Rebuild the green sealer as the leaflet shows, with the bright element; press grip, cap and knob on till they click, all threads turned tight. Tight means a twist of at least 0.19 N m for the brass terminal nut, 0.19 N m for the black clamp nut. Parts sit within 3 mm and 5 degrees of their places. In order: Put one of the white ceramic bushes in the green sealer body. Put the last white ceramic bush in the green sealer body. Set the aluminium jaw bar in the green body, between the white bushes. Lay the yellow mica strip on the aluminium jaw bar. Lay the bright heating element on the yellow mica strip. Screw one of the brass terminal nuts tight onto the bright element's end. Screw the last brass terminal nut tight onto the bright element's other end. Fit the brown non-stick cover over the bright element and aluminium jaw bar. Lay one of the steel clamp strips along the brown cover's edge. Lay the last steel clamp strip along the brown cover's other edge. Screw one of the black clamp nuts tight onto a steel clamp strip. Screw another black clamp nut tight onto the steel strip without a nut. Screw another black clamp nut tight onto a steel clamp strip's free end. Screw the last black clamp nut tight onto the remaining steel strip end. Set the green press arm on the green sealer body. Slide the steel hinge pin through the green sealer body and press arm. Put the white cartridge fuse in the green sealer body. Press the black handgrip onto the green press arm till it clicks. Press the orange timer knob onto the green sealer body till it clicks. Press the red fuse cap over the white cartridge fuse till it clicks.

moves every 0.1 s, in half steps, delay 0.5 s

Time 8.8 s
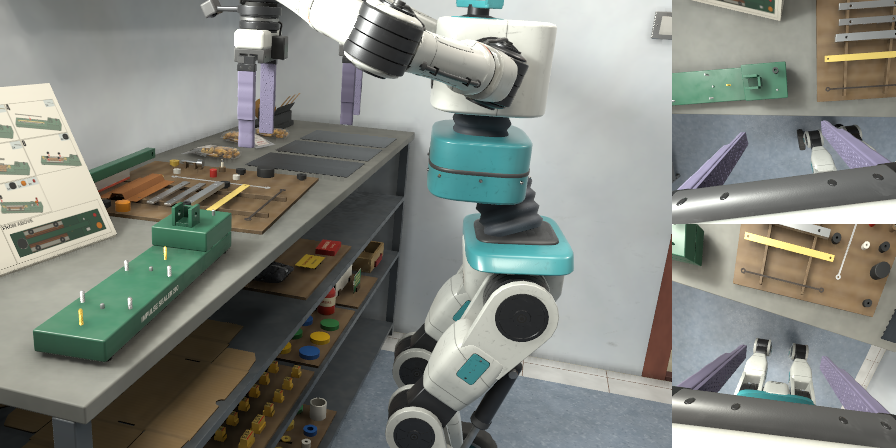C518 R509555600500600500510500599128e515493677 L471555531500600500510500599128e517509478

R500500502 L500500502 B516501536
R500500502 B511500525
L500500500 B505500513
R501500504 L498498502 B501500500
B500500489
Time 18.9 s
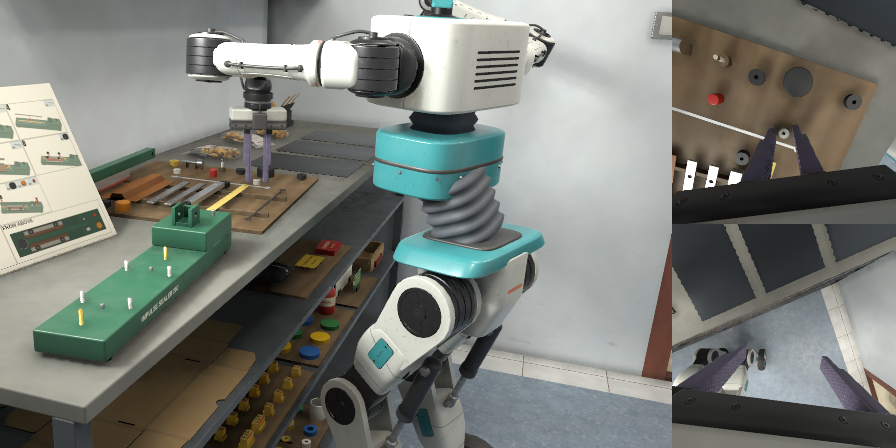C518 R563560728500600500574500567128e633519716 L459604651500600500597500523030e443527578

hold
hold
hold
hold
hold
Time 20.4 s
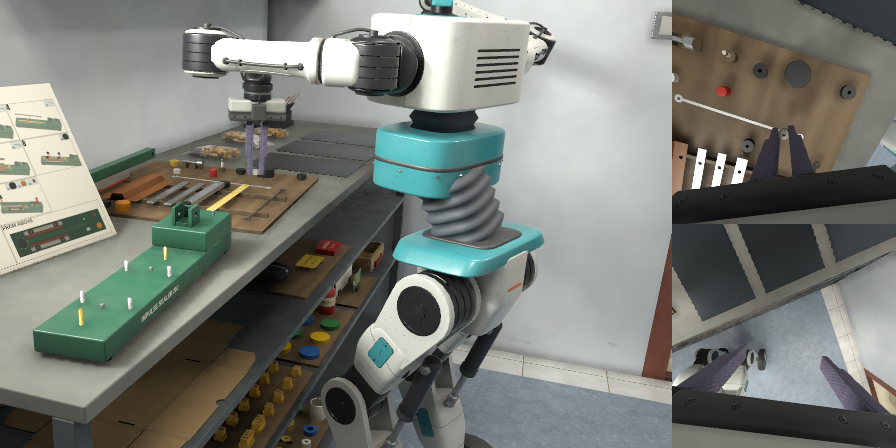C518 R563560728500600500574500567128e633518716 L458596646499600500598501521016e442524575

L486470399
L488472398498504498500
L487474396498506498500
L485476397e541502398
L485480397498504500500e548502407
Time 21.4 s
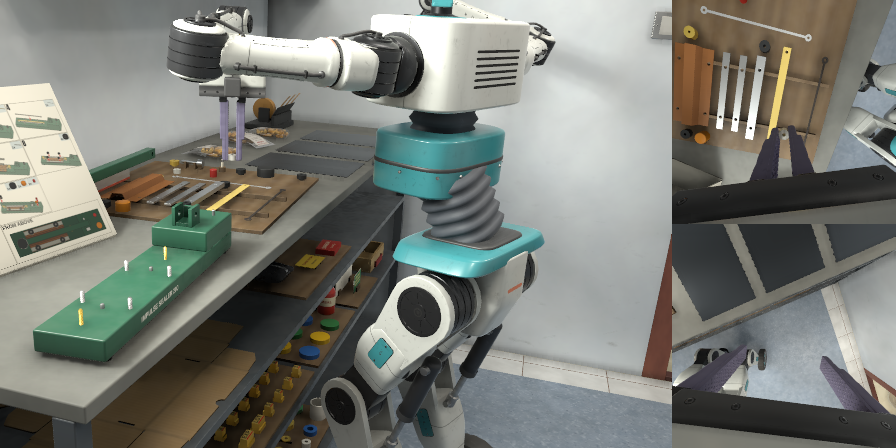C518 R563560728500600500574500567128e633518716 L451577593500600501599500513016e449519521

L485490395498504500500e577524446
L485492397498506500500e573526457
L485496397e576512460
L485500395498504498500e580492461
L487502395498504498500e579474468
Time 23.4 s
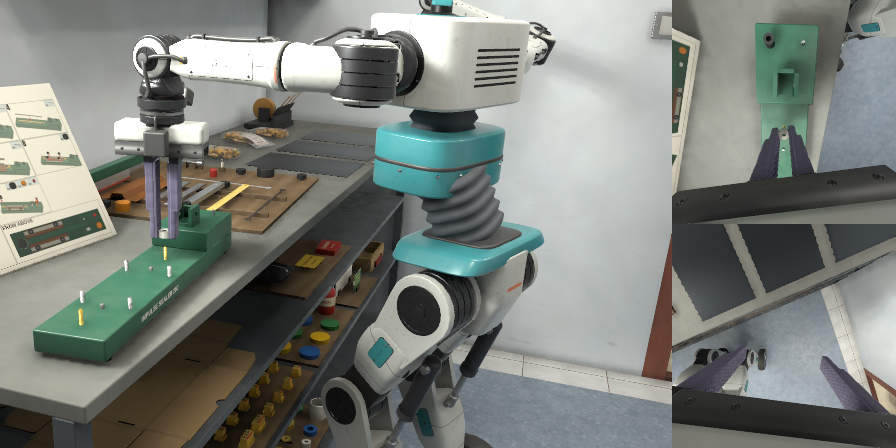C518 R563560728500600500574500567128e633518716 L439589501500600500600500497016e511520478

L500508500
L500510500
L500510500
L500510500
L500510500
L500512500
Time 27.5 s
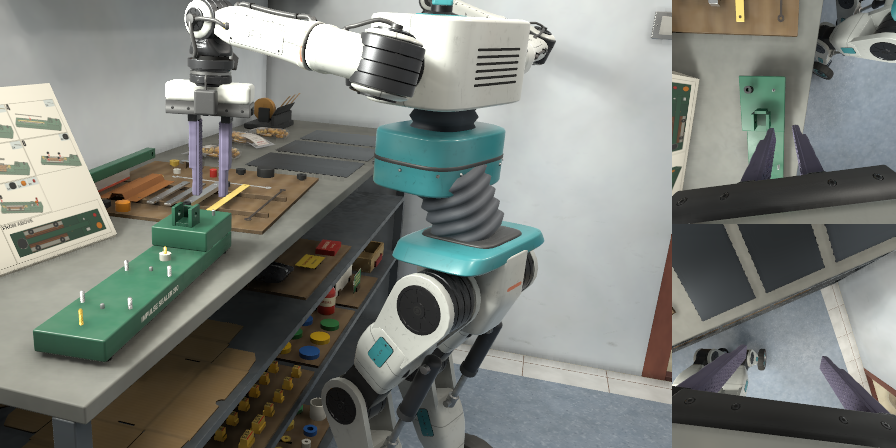C518 R563560728500600500574500567128e633518716 L455575516500600499600500496030e518517478

B500500490
B500500480
B500500471
R502500502 L500500502 B500500462
B500500454
B500500446
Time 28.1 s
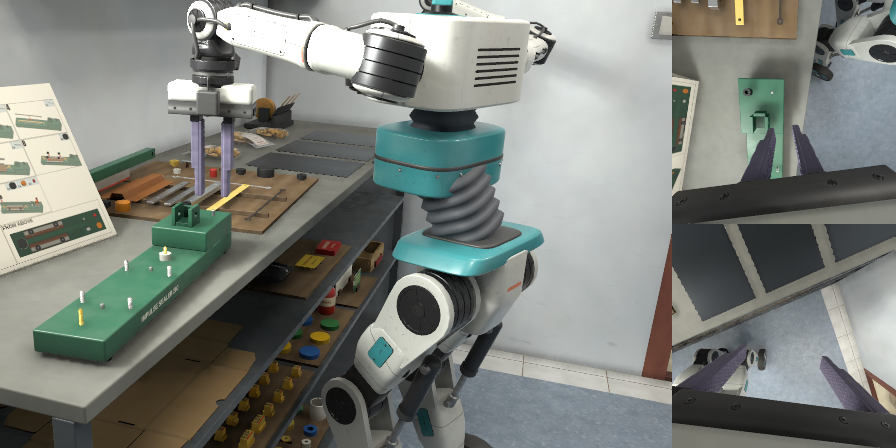C518 R563560728500600500574500567128e633518715 L455575517500600500600500496030e519518478

L498500500 B500500440
L498500500500502500500 B500500434
B500500429
R502500500 B500500425
L500500502 B500500422
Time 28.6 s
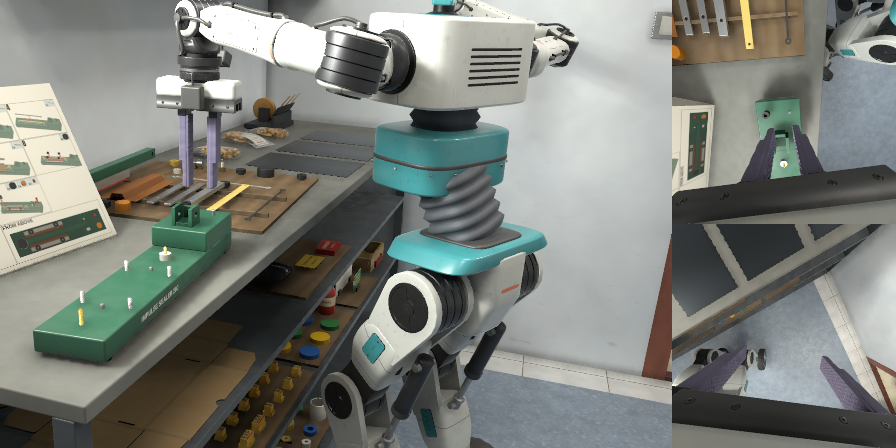C518 R580560727500600500582500557128e648518706 L447575531500600500599500484030e505517485

B500500421
B500500420
B500500420
B500500421
B500500425
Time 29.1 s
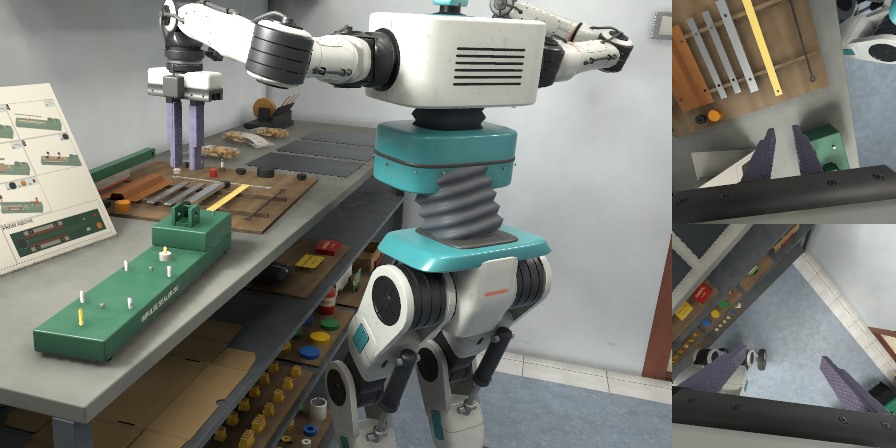C518 R614560719500600500594500535128e674518682 L435575564500600500591500459030e479517504

B500500429
L500500498 B500500433
B500500438
B500500445
R498500500 B500500453
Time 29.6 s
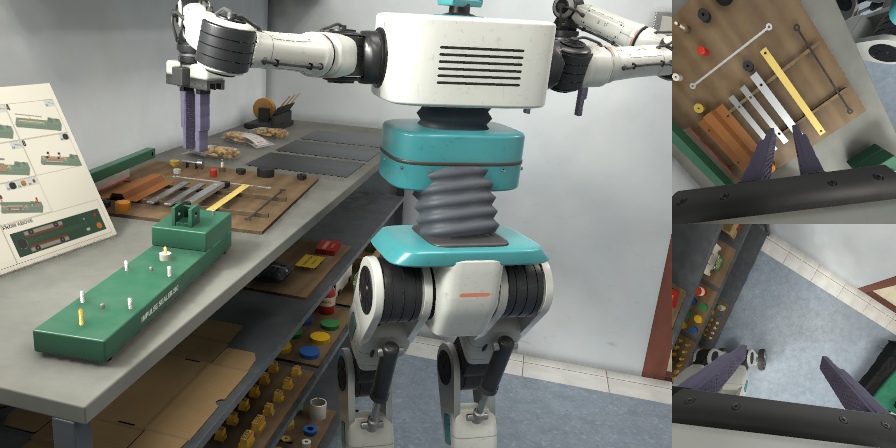C518 R650560699500600500600500505128e696518645 L432575605500600500574500433030e456517535

B500500461
B500500469
L500500498 B500500478
B500500488
R498500502 L498500498500498500500
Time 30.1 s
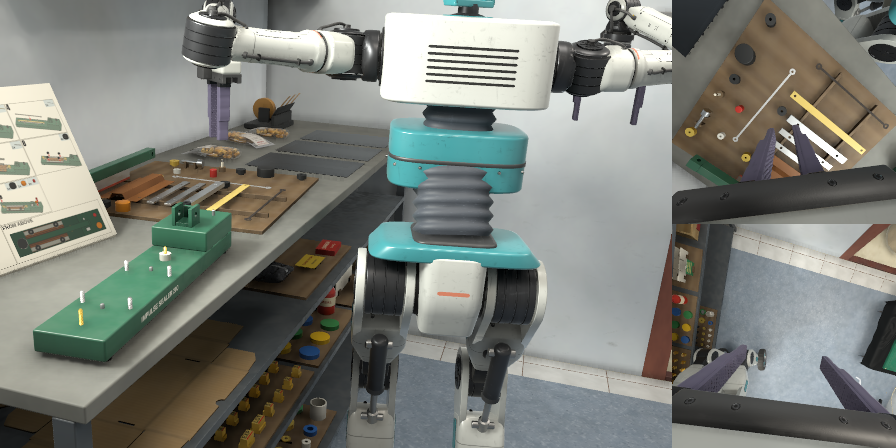C518 R673560676500600500598500480128e704518612 L439575638500600500556500417030e445517564

hold
L500500500
hold
hold
hold
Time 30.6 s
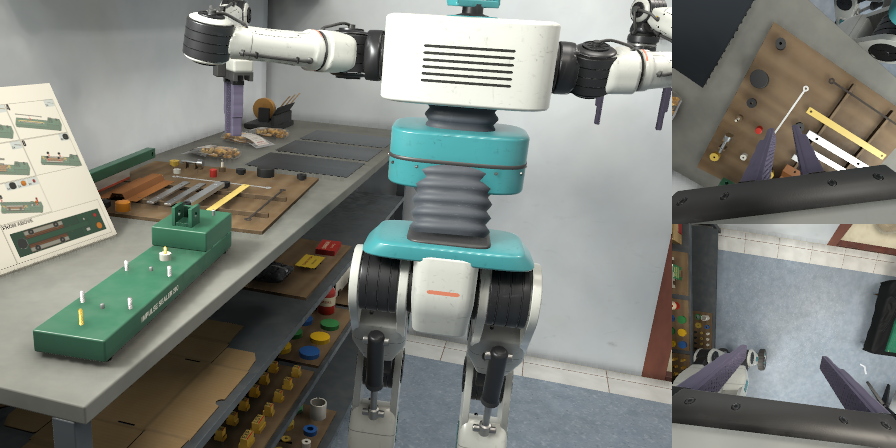C518 R681560664500600500595500470128e705518597 L444575651500600500547500411030e443517576

L485494507
L466492515
L446500525
L431510532
L420522539
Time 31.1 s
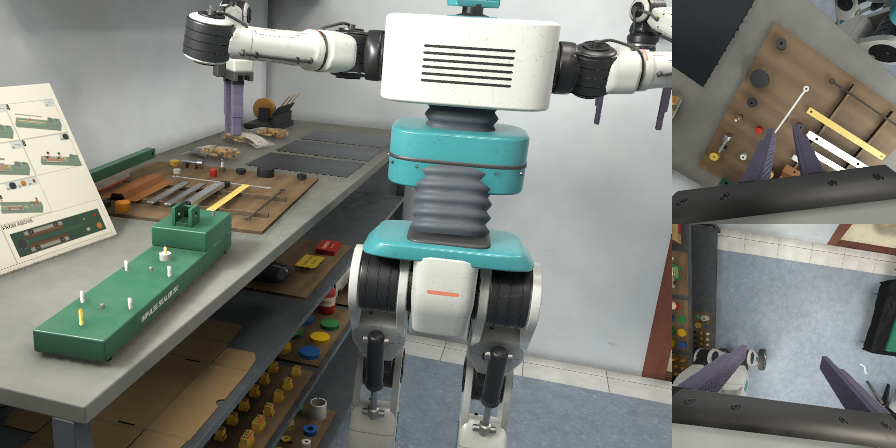C518 R681560664500600500595500470128e705518598 L444575651500600500547500412030e443517576

L414532540e479506547
L416542539e479512549
L420550539
L433558532
L447562523500500502500
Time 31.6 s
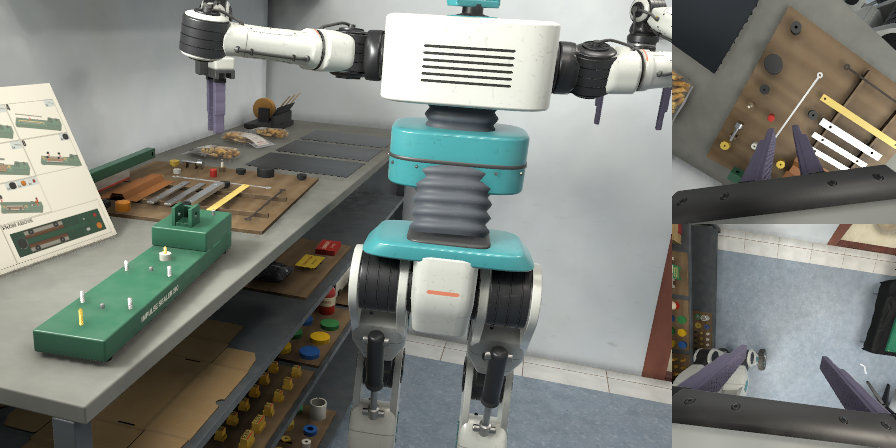C518 R681560664500600500595500470128e705518598 L431576657500600500547500412030e440516582

L468556515
L484546509
L493530504
L498518500
hold
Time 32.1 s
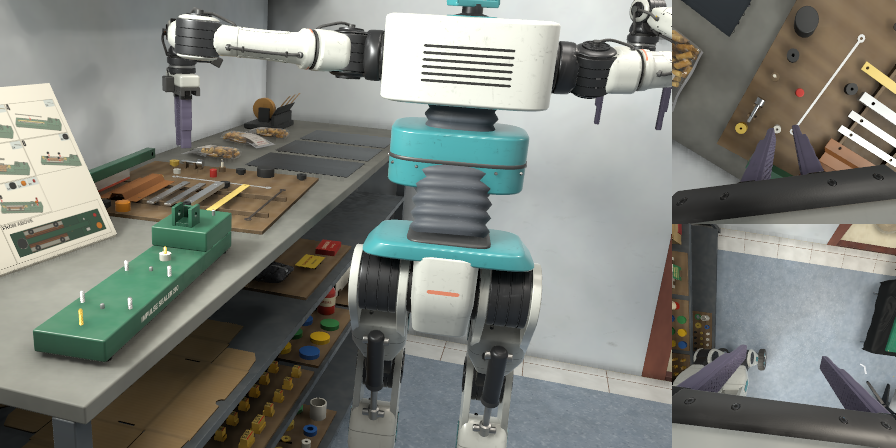C518 R681560664500600500595500470128e705518598 L411589666501600499547499412030e435518595

L502502500
hold
hold
L498510500
L498522500
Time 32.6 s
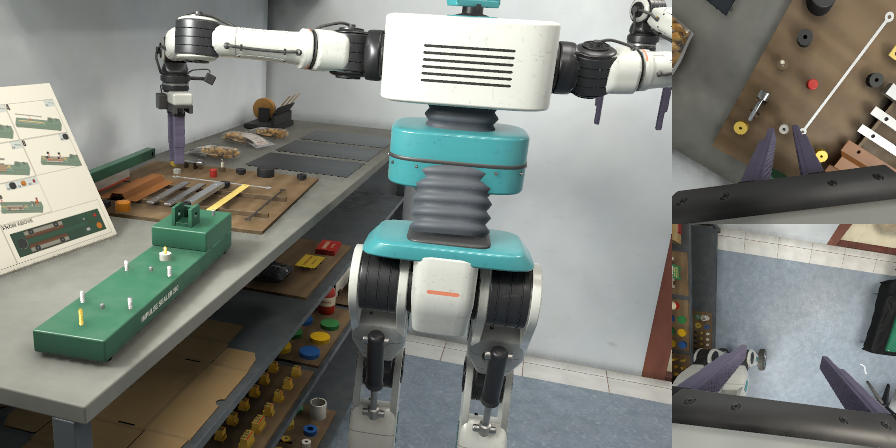C518 R681560664500600500595500470128e705518598 L407598668500600499547499412030e434519599

L498526500
L500524500
L500516500
hold
L500502500
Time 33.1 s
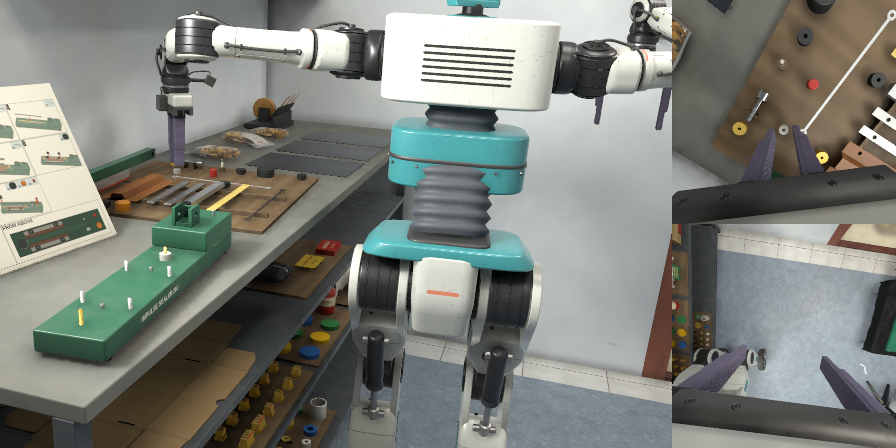C518 R681560664500600500595500470128e705518598 L407600668500600500547500412030e434519599

L500500500500500500470
hold
L500500500
hold
hold
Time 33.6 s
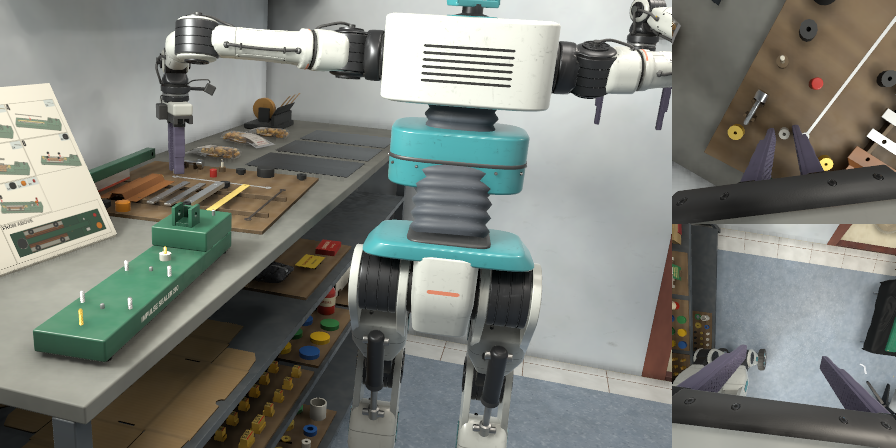C518 R681560664500600500595500470128e705518598 L407604668500600500547500412030e434520600

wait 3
L502480500
L506460501e501502494
L519446502e502504489
L535438509500502500500
L556436513
L573440516498502498500
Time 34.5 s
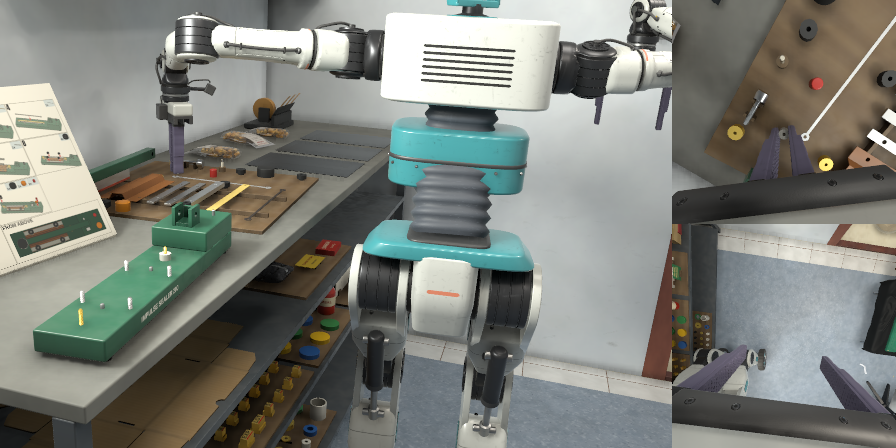C518 R681560664500600500595500470128e705518598 L407604668500600499547499412016e434520600

L581446516
L587456519500502498500
L592464520500504498500
L594468520e495504524
L594472522500502498500e493510534
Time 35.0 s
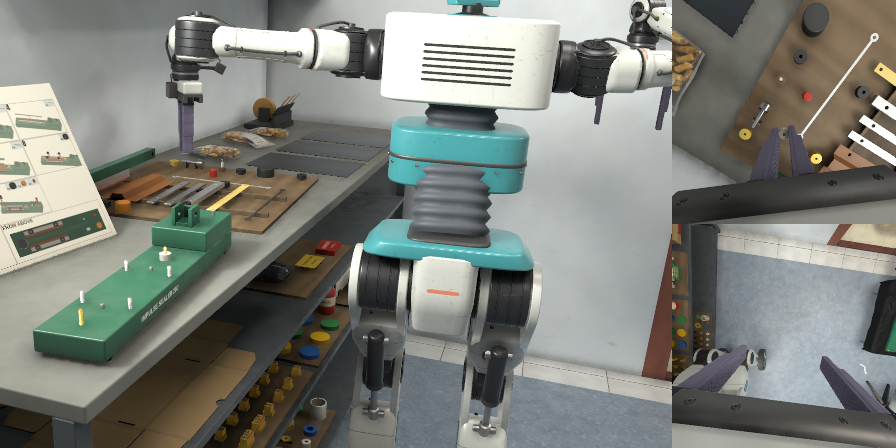C518 R681560664500600500595500470128e705517598 L415589670499600500547500412016e434519597

L594476522500502498500
L588484521
L579492517500504498500
L562500512
L542508508
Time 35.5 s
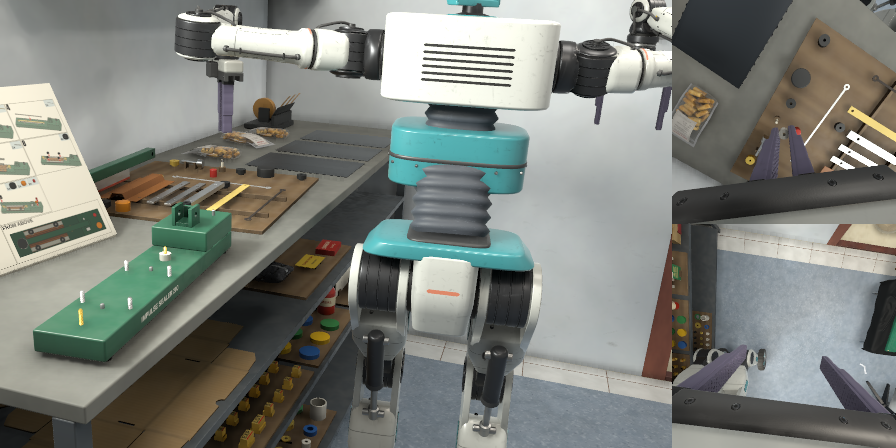C518 R681560664500600500595500470128e705518598 L439577675499600499545500410016e433518601

L521506504
L507502503
hold
hold
hold
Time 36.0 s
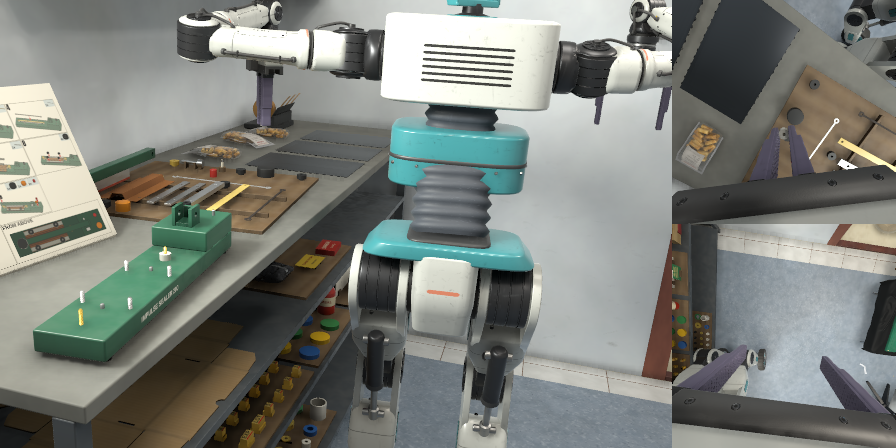C518 R681560664500600500595500470128e705518598 L461574680500600499542500409016e432519612

B500500504
B500500512
B500500520
L498500498 B500500528
B500500536
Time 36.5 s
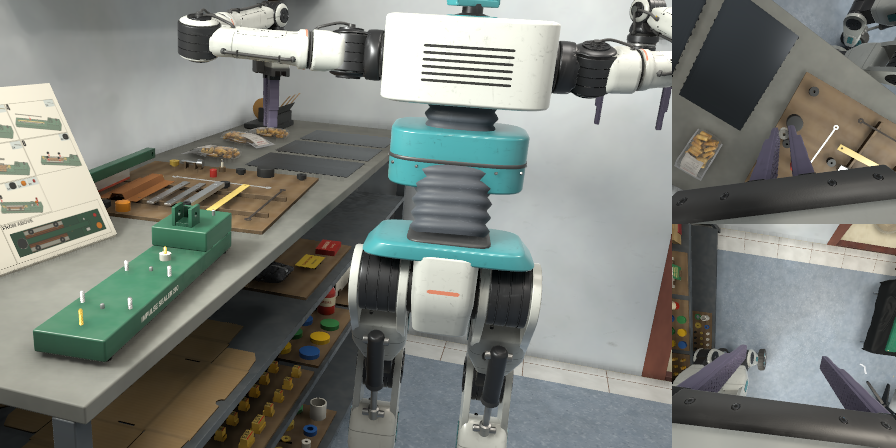C518 R681560664500600500595500470128e705518598 L463575680500600499542499409016e432519614

R498500502 B500500544
B500500550
B500500557
L500500498 B500500562
B500500567
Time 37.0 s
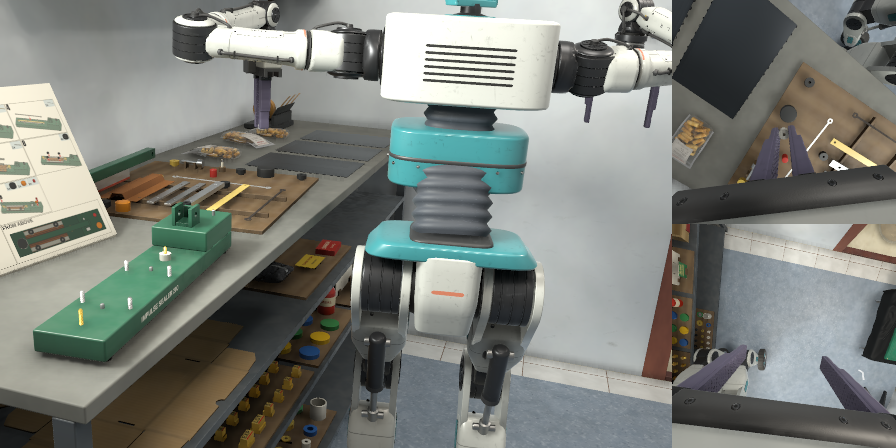C518 R676560672500600500597500477128e705518606 L457575673500600499549499413016e431519606

B500500572
R498500500 B500500576
B500500578
B500500580
B500500582
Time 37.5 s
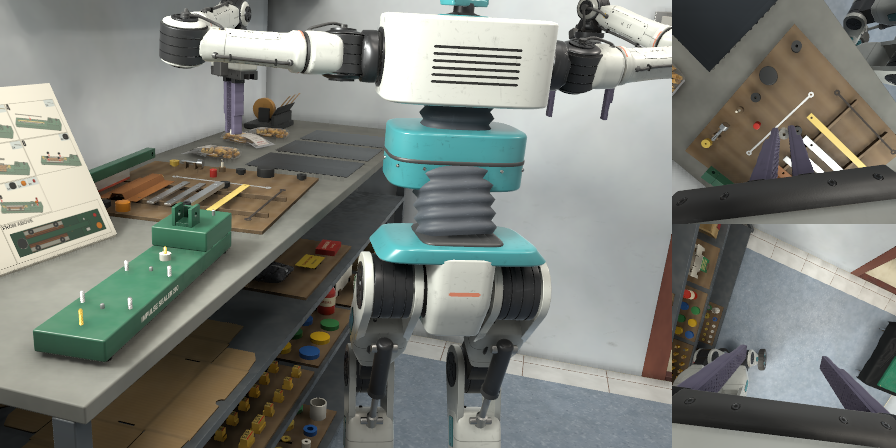C518 R656560694500600500600500498128e700518633 L443575648500600500566499425016e431519578

B500500582
B500500581
B500500579
L500500500498500500500 B500500577
B500500575
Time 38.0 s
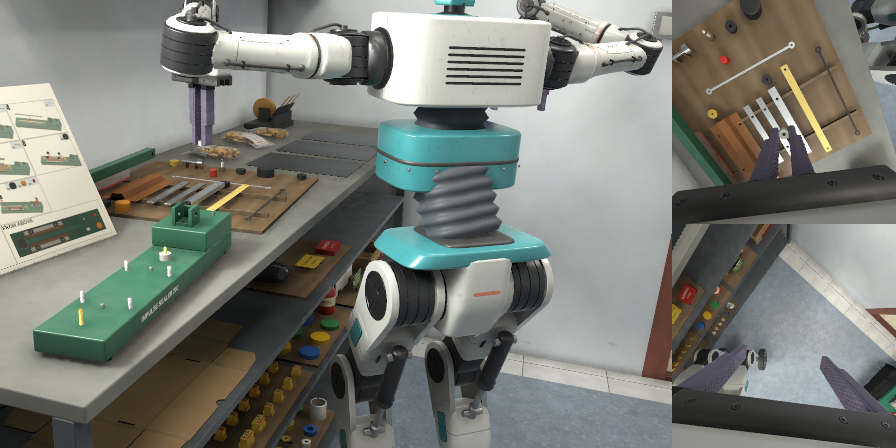C518 R623560715500600500596500527128e682518670 L433575609501600500585499447016e441519540

B500500571
B500500566
B500500560
B500500554
R502500502 B500500548
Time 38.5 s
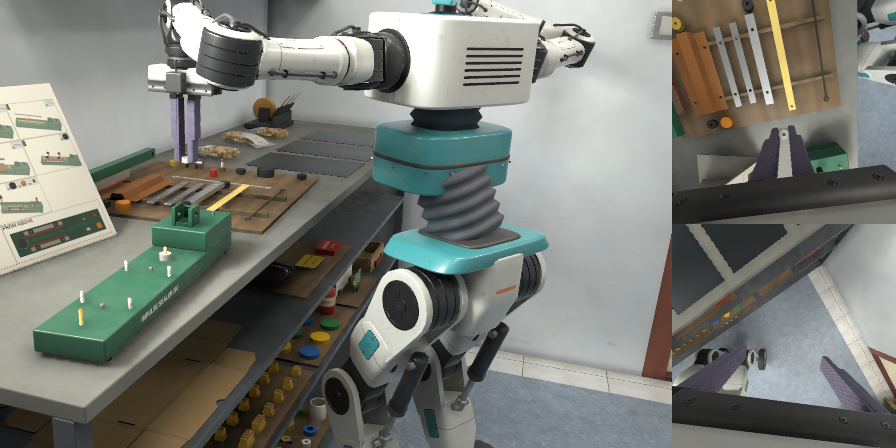C518 R583560727500600500584500555128e654518702 L434575568500600499597499475016e463519505

B500500541
B500500534
L498500502 B500500526
B500500517
R502500500 L498500502 B500500509
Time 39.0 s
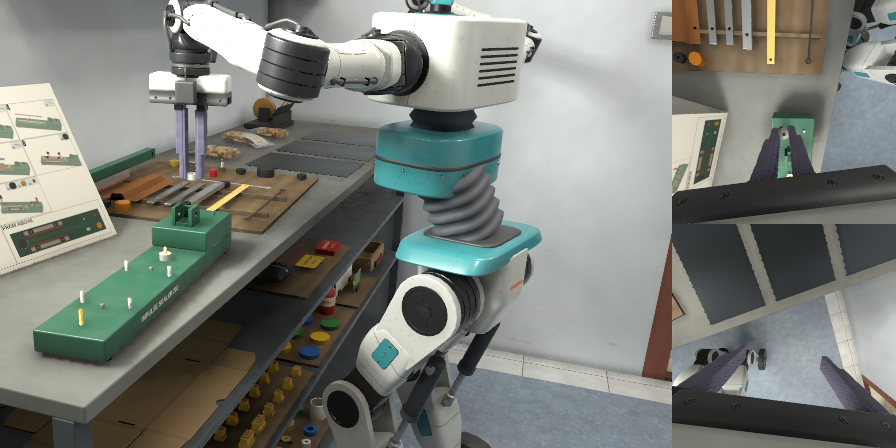C518 R552560727500600500569500573128e625518720 L443575538501600500600499499016e488519482

hold
hold
hold
hold
L496494480
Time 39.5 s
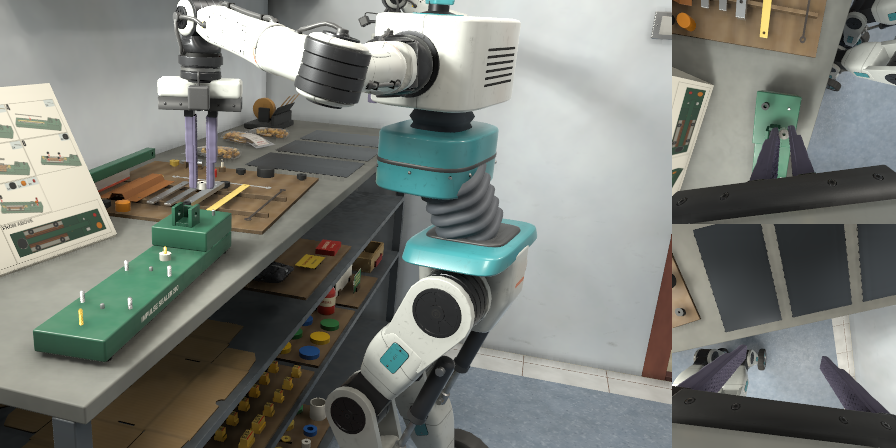C518 R539560725500600500561500579128e610518725 L449575526501600500600499509016e501519474

L490488459500502500500
L483490438500504500500
L478496421
L475500407498504500500
L473502397498504500500e525498495
L472506393498504500500e520500496
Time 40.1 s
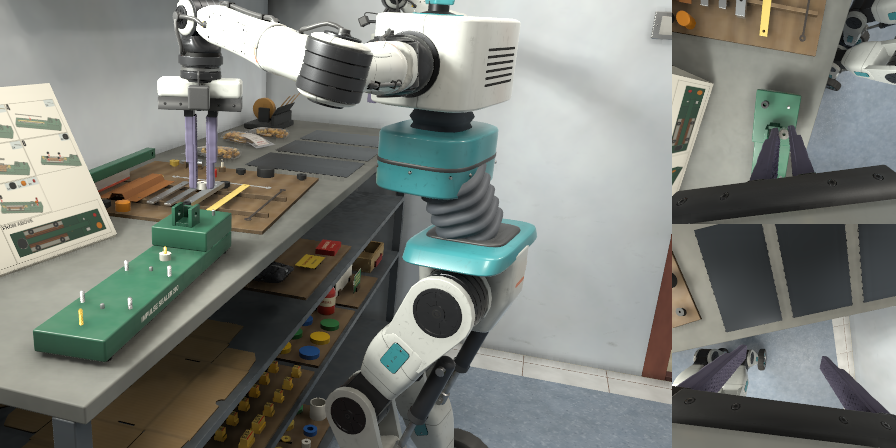C518 R539560725500600500561500580128e610518726 L449574524501600499600499509016e502519474

L472506393498504502500e512500498
L472508393498504502500e508498498
L473512395e498500500
L471514396498504500500e486502503
L471516396e475502505
